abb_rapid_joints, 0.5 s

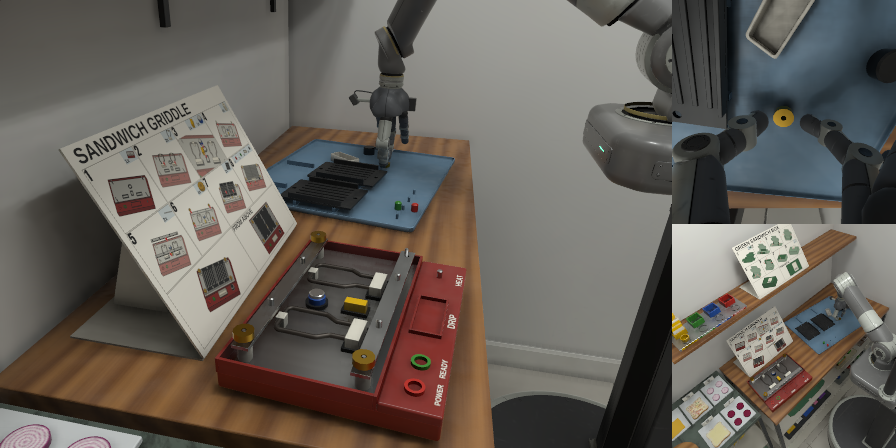R joints 7 54 -36 93 26 55 18, 565 -315 899, 0 0 -100, -4 -100 0, 35, tips 0 -30 176, 30 125 157, 0 29 178, -30 124 157. Torso joints 830. Base. Camera 403 980 1301, 20 -89 -42, -97 -23 3
MoveAbsJ [6.6,53.6,-36.0,92.6,25.5,55.3,17.8], vmax, fine, tool0;
g_MoveTo 35.2;
Set_thumb [0.0,-29.9,175.6];
Set_index [30.3,125.0,156.6];
Set_middle [0.0,28.6,177.9];
Set_ring [-30.3,124.2,157.3];
Set_torso [830.3];
Set_base [0.0,0.0,0.0];

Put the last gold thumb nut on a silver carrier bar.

MoveAbsJ [7.0,54.7,-35.6,92.4,26.6,54.4,17.5], vmax, fine, tool0;
g_MoveTo 28.4;
Set_thumb [0.0,-26.1,175.6];
Set_index [30.3,124.9,156.7];
Set_middle [0.0,24.8,177.7];
Set_ring [-30.3,123.5,157.6];
